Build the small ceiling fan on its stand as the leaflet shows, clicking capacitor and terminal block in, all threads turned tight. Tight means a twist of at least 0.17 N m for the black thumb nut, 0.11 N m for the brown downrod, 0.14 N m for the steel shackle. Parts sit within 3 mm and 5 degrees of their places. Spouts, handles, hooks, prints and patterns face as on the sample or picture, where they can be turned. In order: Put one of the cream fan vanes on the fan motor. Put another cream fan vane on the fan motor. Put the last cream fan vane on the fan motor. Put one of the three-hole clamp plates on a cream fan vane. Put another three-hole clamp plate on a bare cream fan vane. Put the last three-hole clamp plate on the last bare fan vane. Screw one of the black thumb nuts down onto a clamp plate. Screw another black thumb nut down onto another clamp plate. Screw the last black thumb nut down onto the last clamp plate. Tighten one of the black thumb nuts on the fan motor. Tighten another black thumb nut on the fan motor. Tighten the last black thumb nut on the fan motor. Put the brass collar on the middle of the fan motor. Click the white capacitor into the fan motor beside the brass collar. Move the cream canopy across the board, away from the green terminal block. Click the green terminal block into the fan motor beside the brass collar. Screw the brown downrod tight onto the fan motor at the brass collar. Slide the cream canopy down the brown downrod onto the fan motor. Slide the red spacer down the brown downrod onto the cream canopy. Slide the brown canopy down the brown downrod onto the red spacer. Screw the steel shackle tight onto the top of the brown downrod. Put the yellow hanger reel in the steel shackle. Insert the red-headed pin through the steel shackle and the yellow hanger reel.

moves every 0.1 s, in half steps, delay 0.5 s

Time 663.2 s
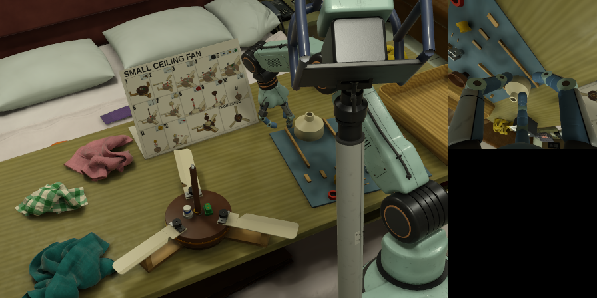C540 R530784621530595503441516579040t500473647i524514646m476514647e554695552

R519510523503500493500
R510506513502500494500
R504502506501500496500
hold
hold
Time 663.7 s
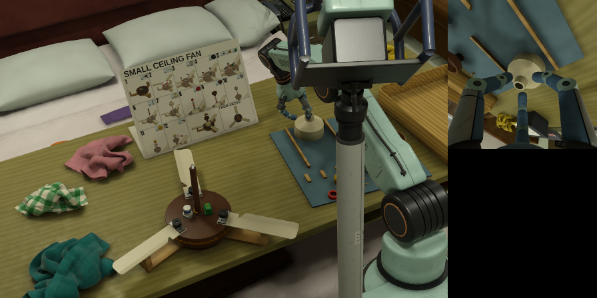C540 R545791639538592504444519581040t500473647i524514646m476514647e557711562

hold
hold
hold
R500506500
R500514500
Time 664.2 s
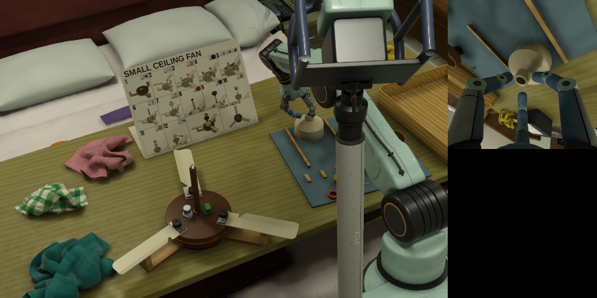C540 R547792642541591505445520581040t500473647i524514646m476514647e557713563

R500518500
R500518500
R500516500
R500512500
hold
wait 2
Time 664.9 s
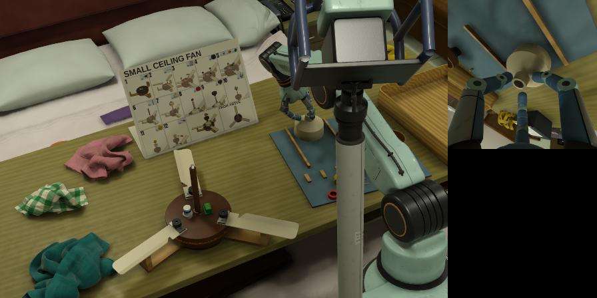C540 R547795642541591505445520581040t500473647i524514646m476514647e556714563

Rt500510500i491495500m509494500
Rt500504499i497498499m504497499
Rt500508497i491495497m509495496
Rt500509496i490495495m512493494
Rm511493495
Rt500509497i494496498m509491496
Ri497498499m509489496
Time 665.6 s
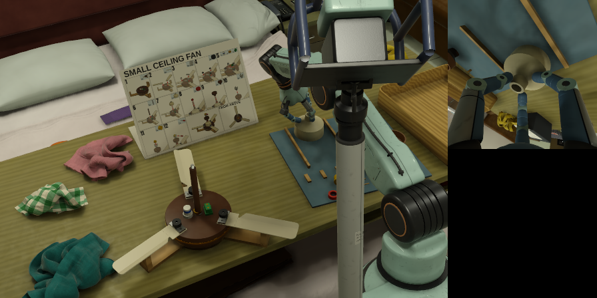C540 R547797642541591506445520581033t500476647i521512647m479512647e556715563

Rt500509496m509489495
Rt500510496i497498498m509489495
R501490498i496498498m509488494
R499470497
R488450487500492500500m509487494
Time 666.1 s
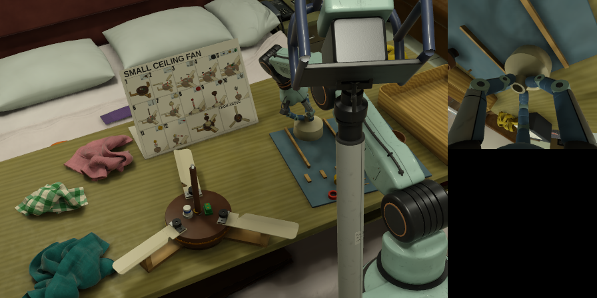C540 R547797642541591506445520581023t500478646i512507643m482513646e556715563

R471434465500478500500
R454428443500470500500
R443422427500468500500
R438424423498468499500
R438424423498468499500m508486494
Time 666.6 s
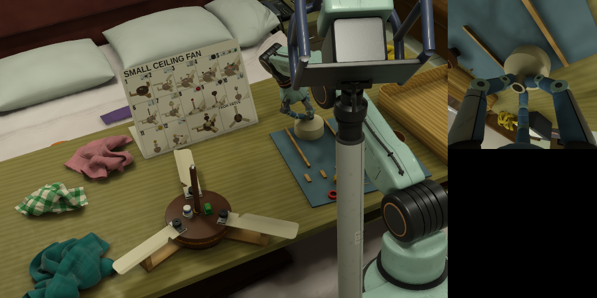C540 R547793641541591506444520581022t500478646i511506642m482513646e556710561

R438424423498468499500
R437422421498468499500
R437424421500468500500
R435426420500468500500
R434430417498468499500i499499499
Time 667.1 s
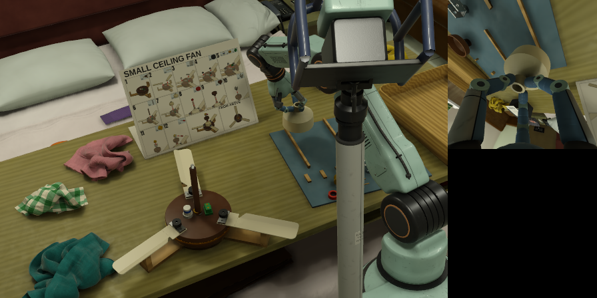C540 R533773624538591517424520562022t500478646i511506642m482512646e554686543

R431436414498468499500
R432444412497468501500
R430448411497468501500
R427454408498468499500
R423462407500468500500i499500500m508486494
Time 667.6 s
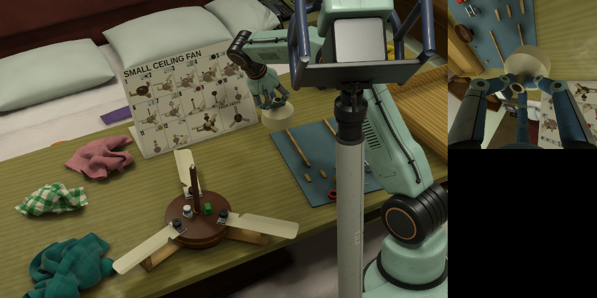C540 R516753602531590529409520536022t500478646i510506642m481511646e556671525

R424468405500468500500
R424476405498468499500
R425480403497468501500
R425486403499468502500
R427488408500468500500
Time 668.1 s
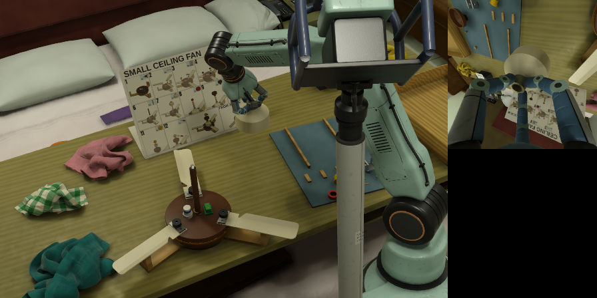C540 R497739578522591536402521506022t500478646i510506642m481511646e556664512

R430488411498466499500
R440492424497468501500
R452496437499468502500
R466502456499472502500
R483514478500482500500
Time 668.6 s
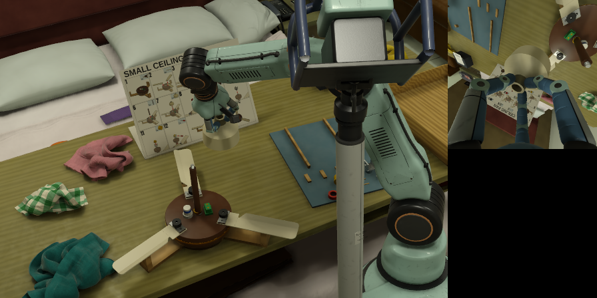C540 R477733552510590541405521477022t500478646i510506642m480511646e552664503

R494518493500492500500i500499500m510487494
R498512499
R498504499
hold
hold
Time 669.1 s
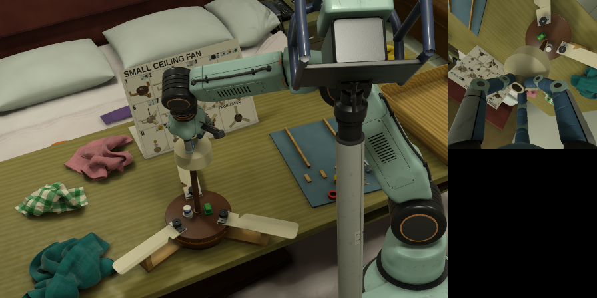C540 R464732535498591542415521451022t500478646i510506642m480511646e549664499

hold
hold
hold
R502504501498500499500
R502510501496500499500
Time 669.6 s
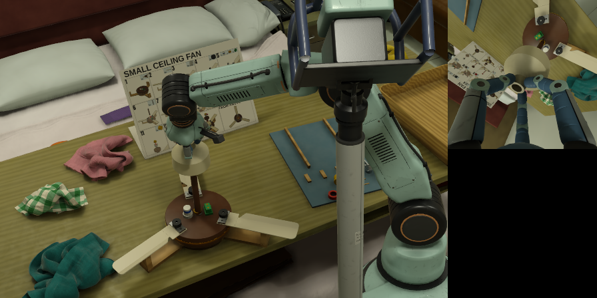C540 R463734534497591542416521449022t500478646i510506642m480511646e549664499

R502512501496500499500
R501516503496500499500
R502528501i501499500
R500542500
R500548500i497499498m511488493
R500544500
R500536500i500501500
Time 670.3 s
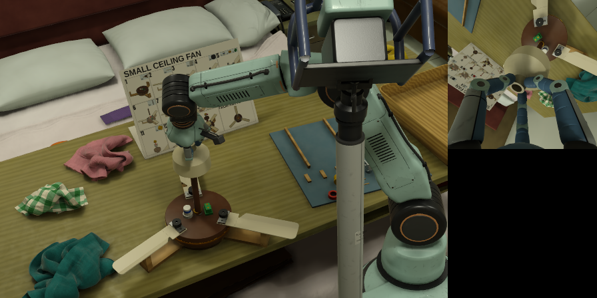C540 R463737534498592540416520449022t500478646i510506642m480511646e548665499

R500528500
R500522500
R500520500
R501520498i497498499
R501522498
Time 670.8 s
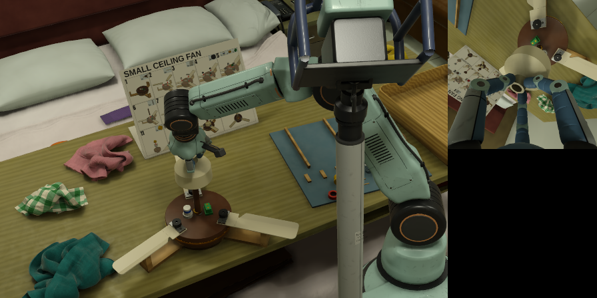C540 R463748535498592539416520449022t500478646i510506641m480511646e546666500

R500530500i500501500
R500540500
R500550500
R500554500
R502556501i497498499m510488494
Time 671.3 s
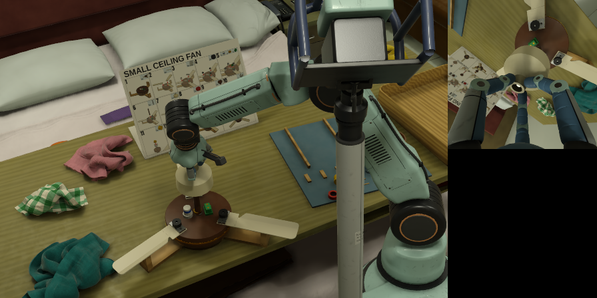C540 R463754534498592539416520449021t500478646i510506642m481511646e544667500

R500552500
R500546500i500500501m510487493
R500542500
R500534500
R500530500
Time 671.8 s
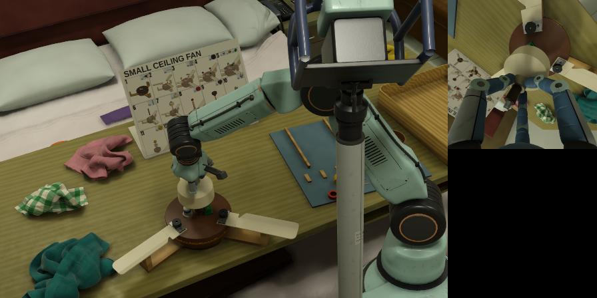C540 R463768535498592540416520449022t500478646i510507642m481511646e540671501

R500524500
R502520501i500499499m509487494
R501516498
R501510498
R500504500
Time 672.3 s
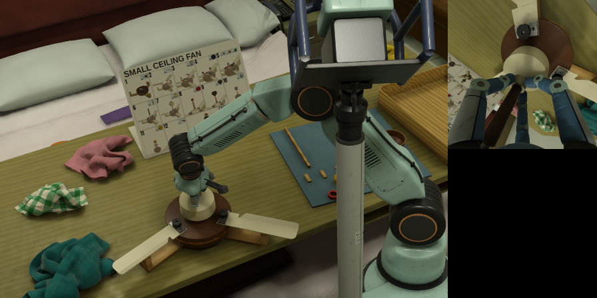C540 R463779535498592539416520449022t500478646i510506643m481511646e536674502

hold
hold
Rt500508497i499500500m508492496
Rt500503499i499500500m502497499
Rt500499500i501501500m499500500
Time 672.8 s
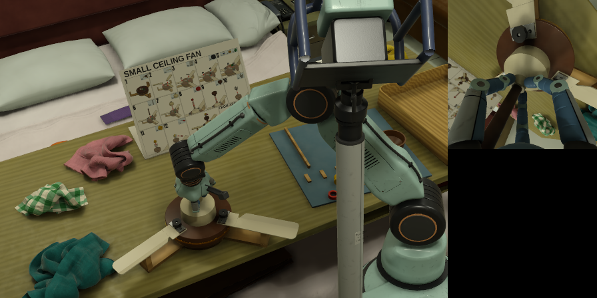C540 R463782535498592540416520449022t500478646i510506642m481511646e534675503

Rt500497500i503501500m497501500
Rt500495500i505503501m496502500
Rt500494500i510505503m495502500
Rt500496500i510506503
Ri509505503m498501500
Ri506503502
hold
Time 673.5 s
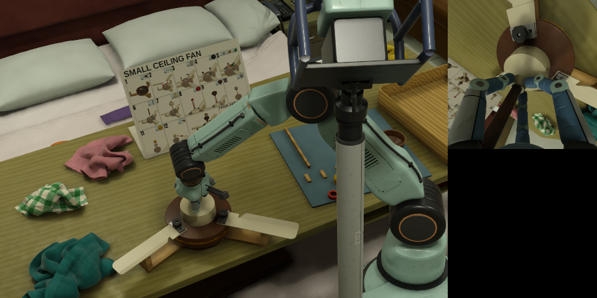C540 R463782535498592540416520449026t500475647i512507642m479513646e534675503

Ri502501501
hold
hold
R500480500
R500456500
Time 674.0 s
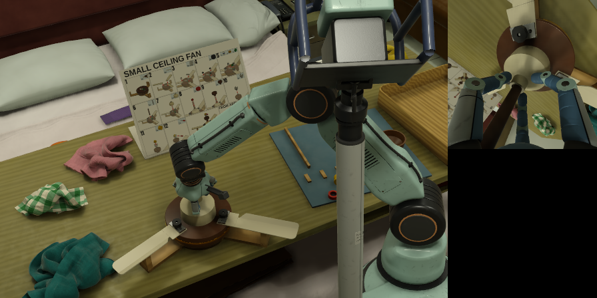C540 R463782535498592540416520449041t500471647i524513646m475515647e534675503

R500430500
R500410500
R502394501
R509392504499502502500
R544434513496514505500
R580484526492526510500
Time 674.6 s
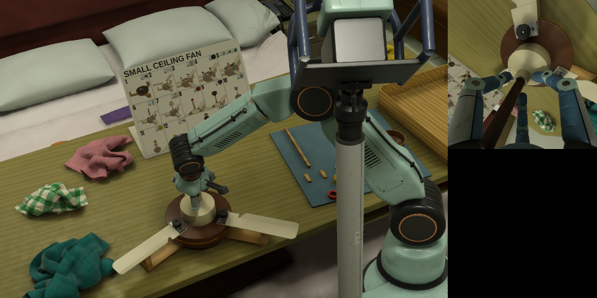C540 R463773535498592540416520449042t500471647i524514647m475515647e538672502

R599528533489530511500
R601552532489532511500
R602562530489534511500
R602564530487536510500
R604564531488536508500
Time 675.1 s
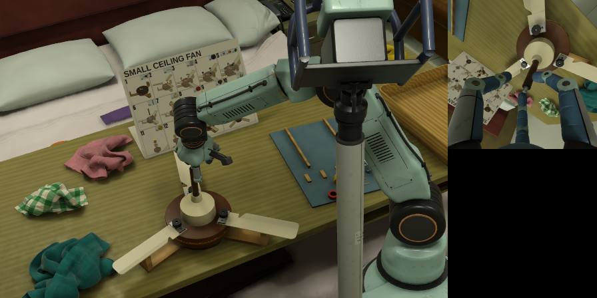C540 R472754537498593537411515457042t500471647i524514647m475515647e552663501

R602562530489534506500
R600562530489534506500
R599562531489534506500
R602562530489534506500
R602562530489536506500
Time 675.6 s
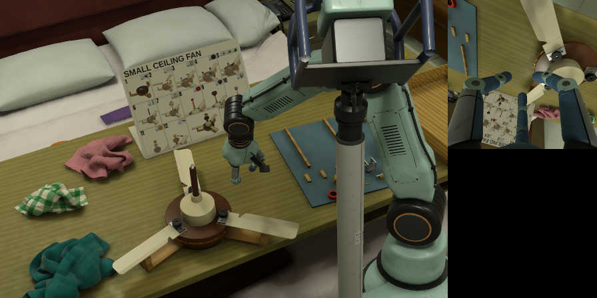C540 R500770546498596527401502486042t500471647i524514647m475515647e566659505

R602562530490536504500
R602564530490536503500
R596558530490536503500
R586554526490536503500
R571544522490534503500
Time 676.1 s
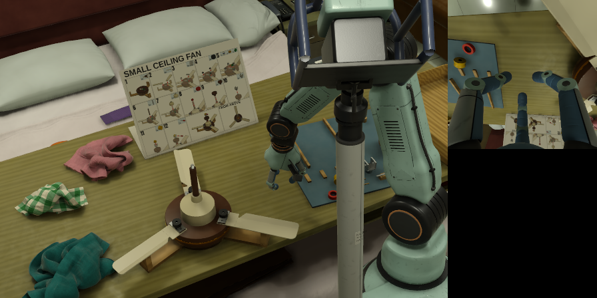C540 R527787554499599517402495519042t500471647i524514647m475515647e571659510

R558536517491534501500
R540524512491532501500
R527516509492530499500
R513508505494520500500
R506504502
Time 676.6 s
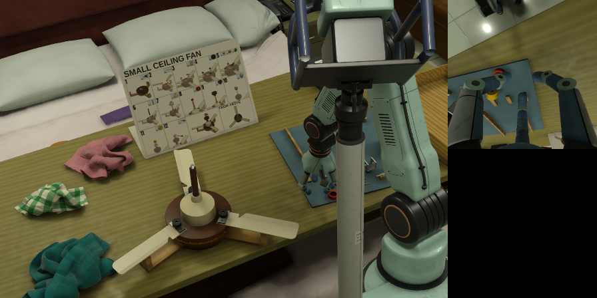C540 R551803562499600507414496551042t500471647i524514647m475515647e572664523

R502500501498502499500
hold
R500500500
hold
hold
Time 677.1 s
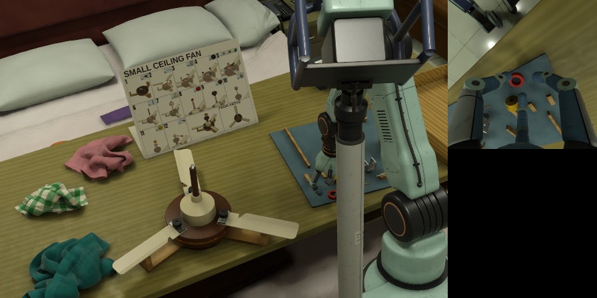C540 R558807564499600501427499568042t500471647i524514647m475515647e573666529

R500508500
R500516500
R500520500501502498500
R500518500
R500516500
R500512500
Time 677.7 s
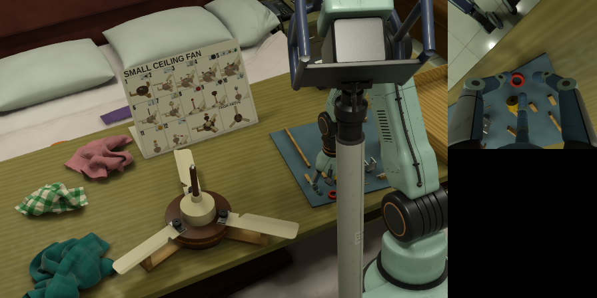C540 R558807564500600500427500568042t500471647i524514647m475515647e573667530

hold
hold
Rt500506500i496498500m505497500
Rt500510500m509495500
Rt500505500m506497500
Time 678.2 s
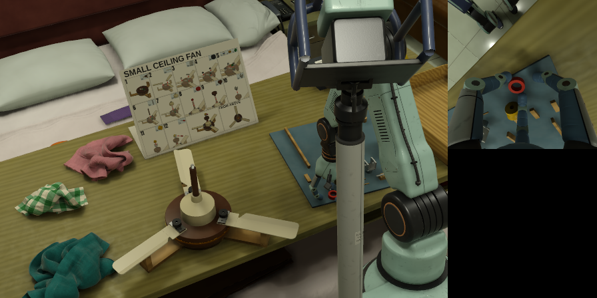C540 R558812564501600500428500569042t500471647i525514646m475515646e571670533

Rt500500499i496498500m499500500
Rt500499499i496498500m499500499
Ri496498500
Rt500504499i498499499m504497499
Rt500506499i497499499m508495498
Ri497499498m507495498
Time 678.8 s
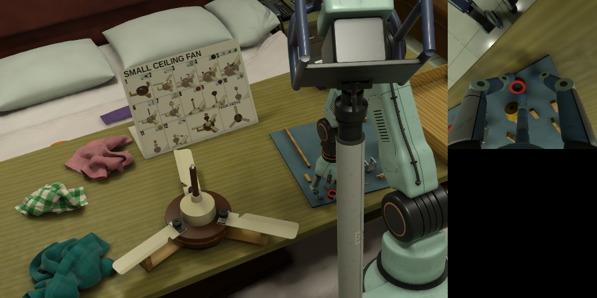C540 R558812564500600501428500569033t500475647i521512646m479513647e571670533

hold
Rt500505498m504495498
hold
hold
R500482500
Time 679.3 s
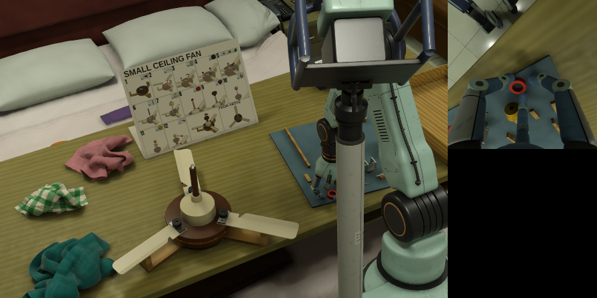C540 R558812564501600500428500569028t500476647i516510645m481513646e571670533

R494462498500498500500
R471448491500492500500m503493498
R444442484500484500500
R420440479500482500500
R406440475499482502500
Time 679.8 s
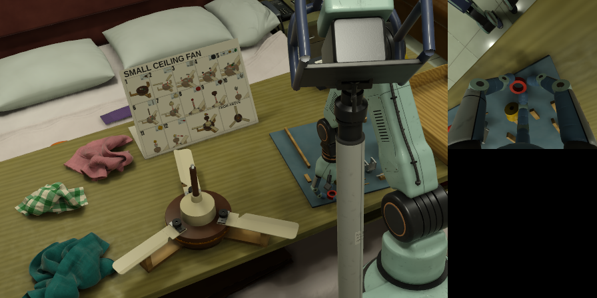C540 R558810564501600500428500569027t500477646i515509644m481514646e572669532

R401440473499480502500
R401440473499480502500
R401440473498482499500
R401440473498482499500
R402440471499482502500
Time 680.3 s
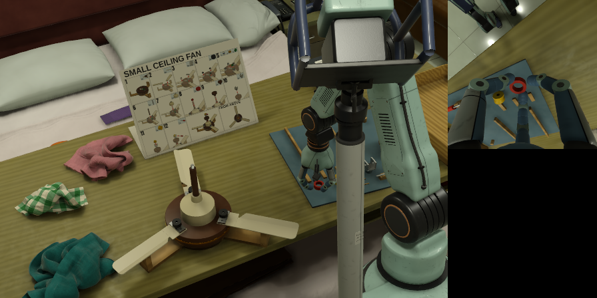C540 R542795559500600501419500559027t500477646i515509644m480513646e571662519

R400440470499480502500
R402440471499480502500
R403442474499482502500
R401440473499482502500
R401440473497480501500
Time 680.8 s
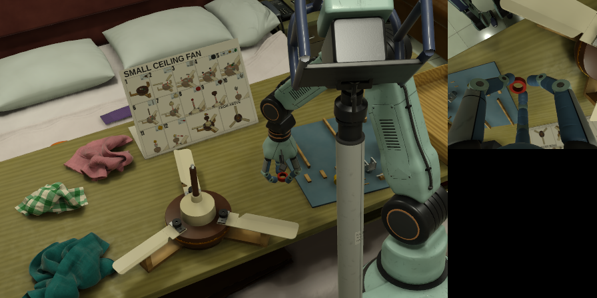C540 R516778551501600501410500544027t500476646i515509644m480513646e568660511

R401440473499480502500
R404442472500482500500
R409446474500482500500
R420454479499482502500
R434462482499482502500
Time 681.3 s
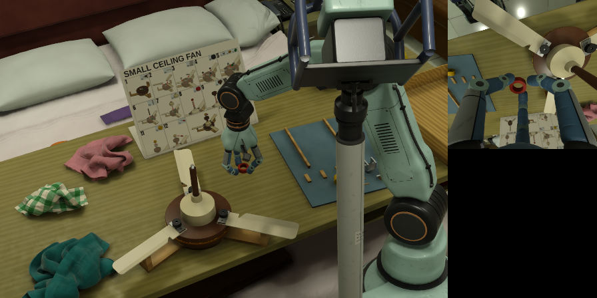C540 R489762543500600500404500527027t500476646i515509644m480513646e559662509

R446472485499482502500
R465494490500488500500
R484512496500494500500
R496514499m502493498
R500508500
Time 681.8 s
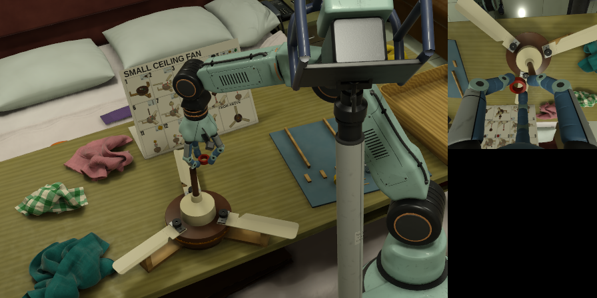C540 R466747536500600500400500510027t500476646i515509644m480513646e546669509

hold
hold
hold
hold
hold
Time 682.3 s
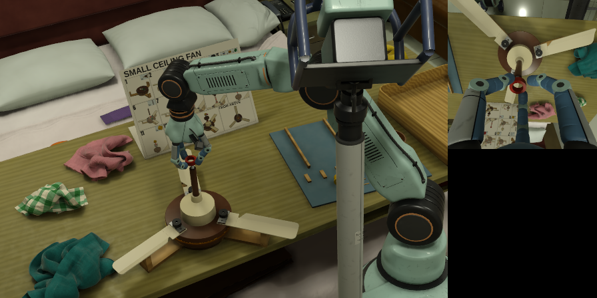C540 R461748535500600500400500503028t500476646i515509644m479512646e542671509

R502506501
R504512501
R502516501m505494498
R500516500
R500514500
R500512500
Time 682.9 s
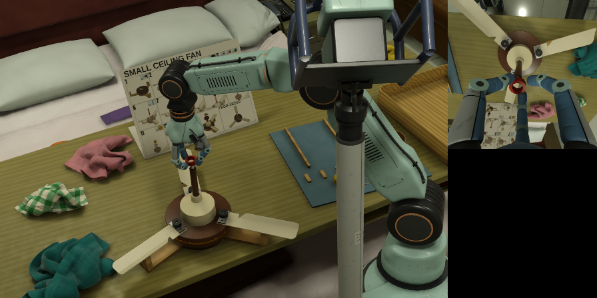C540 R461749535500600500400500503028t500477646i515509644m479512646e542671509

R500510500
R500508500
R500510500
R500512500
R500518500506500496500
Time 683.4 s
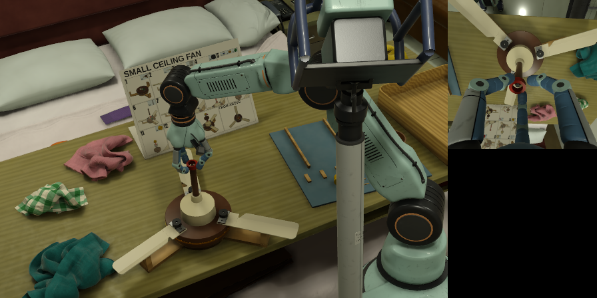C540 R461752535500600500400500503028t500477646i515509644m479512647e542672509

R499524497515500491500
R498532495520500489500
R498536495522500487500
R499540497523500486500
R497540497524500484500
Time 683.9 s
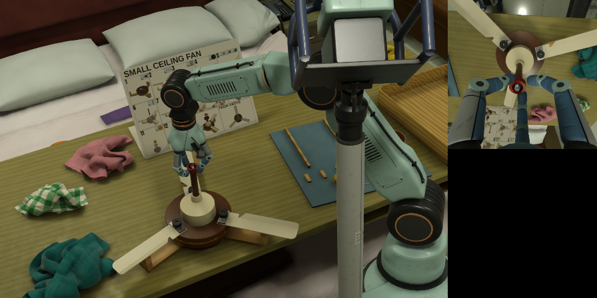C540 R462756535501600502400501503028t500477646i515509644m479512647e540673509

R497540497524500484500
R499540497523500486500t500503499i501500501m503495499
R499538497520500489500
R498536499517500490500
R500532500511498494500m504496498
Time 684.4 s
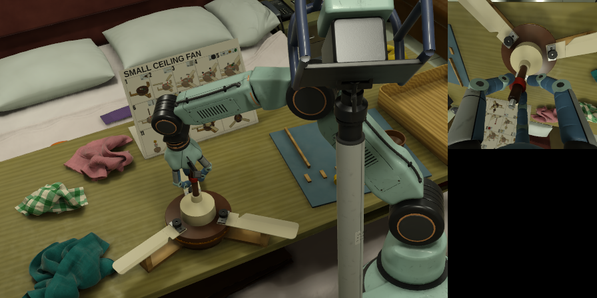C540 R461766535514597522401513505028t500477646i515509644m479512647e533678505

R500528500506500496500
R500520500
R500516500
R500512500
R500508500
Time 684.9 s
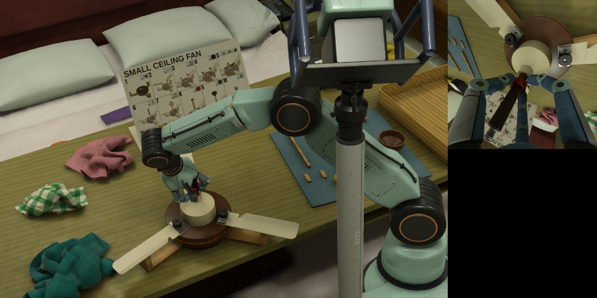C540 R461775535523590538403522508029t500476646i516509645m479512647e525684502

hold
hold
Rt500503499m502497499
Rt500501500m501499500
Rt500499500i501501500m499501500
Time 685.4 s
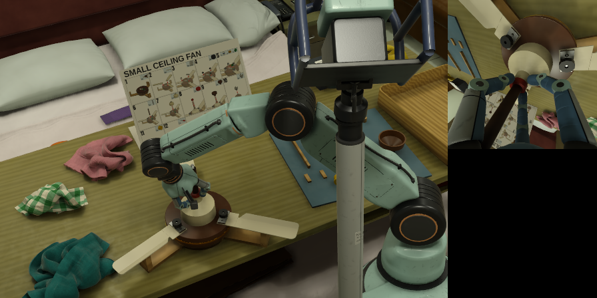C540 R461779535524589539403523508028t500476646i516509645m480512647e523686502

Rt500497500i503502500m497502500
Rt500495500i505503500m496502500
hold
Rt500498500i505503501
Ri504502501
Ri504502501
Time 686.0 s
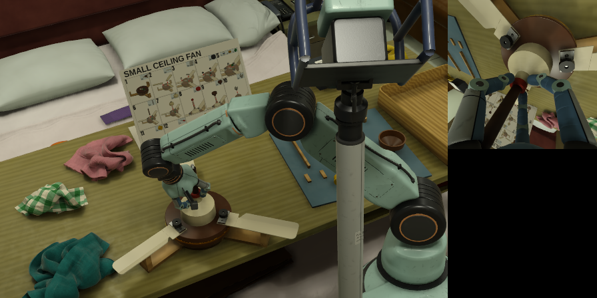C540 R461779535524589539403523508030t500475647i516510645m479513647e523686502

hold
hold
R500480500t500489500i511506501m490505500
R502458501t500477500i521512501m480511500
R516436504501504503500t500477500i521512500m479511500
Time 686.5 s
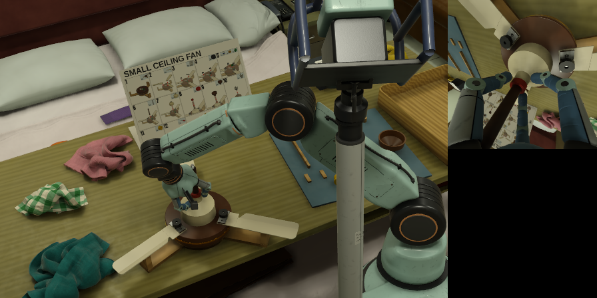C540 R461779535524589539403523508041t500471647i524514646m475515647e523686502

R535430510501512507500
R570460519503526514500m493504499
R603498528503536519500t500498500
R618518534503540520500
R620520535501542520500
R620522533501542518500
